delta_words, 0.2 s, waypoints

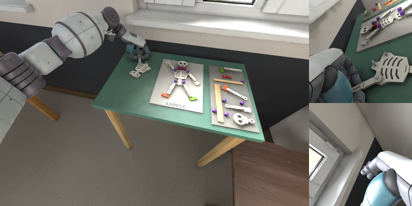R 540 156 374, -27 48 83, 94 32 12, 119, tips 21 -14 152, 30 130 154, 6 130 154. L -88 475 670, 5 100 1, -99 5 -16, 6, tips 24 -40 132, 27 -77 135, 9 -56 79. Base. Camera 474, 0 81 59, 100 0 0

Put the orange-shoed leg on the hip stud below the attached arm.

Rt500500500i500500500m500500500 L open 2t500502501i499499500m500501507
